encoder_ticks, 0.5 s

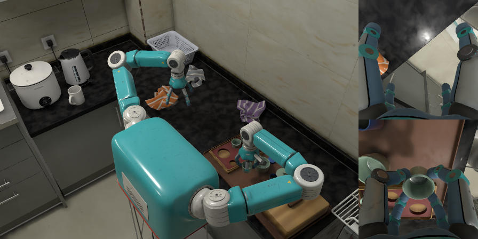R joints 91 47 -72 118 94 -89 -39, 377 -110 103, -1 0 -100, -64 77 1, 39, tips 0 -26 123, 26 0 123, 0 27 122, -26 0 123. L joints 96 95 -62 127 -62 98 -33, 339 331 242, 0 1 -100, 0 -100 -1, 126, tips 0 73 123, 73 0 123, 0 -73 123, -73 0 123. Torso joints 303. Base. Camera -329 -707 1259, 39 61 -69, 81 -59 -7
3078,2582,1234,3395,3123,1036,1600,39,0,-26,123,26,0,123,0,27,122,-26,0,123,3139,3124,1343,3492,1340,3168,1678,126,0,73,123,73,0,123,0,-73,123,-73,0,123,303,0,0,2048

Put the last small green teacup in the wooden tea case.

3122,2453,1212,3183,3120,1034,1523,25,0,-14,118,8,0,115,0,11,116,-8,0,115,3143,3124,1345,3489,1344,3172,1678,126,0,73,123,73,0,123,0,-73,123,-73,0,123,301,0,0,2048
